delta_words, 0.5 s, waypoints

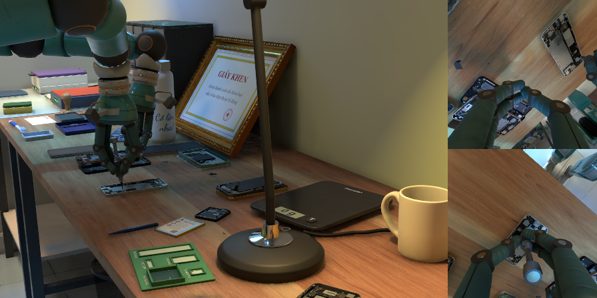R -216 333 1193, 1 100 0, -90 1 43, 3, tips 0 -9 145, 12 9 146, -12 13 145. L -214 336 1347, -20 95 -23, -33 -29 -90, 0, tips 0 6 145, 12 -4 146, -12 -3 146. Base. Camera 391, -1 25 97, 100 2 0

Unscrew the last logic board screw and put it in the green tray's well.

R right 3 down 2 away 1 tipnear 1 ccw 46 close 3t500521489i500490496m500478490 L down 1t500498499i500502499m500502500 B500500500
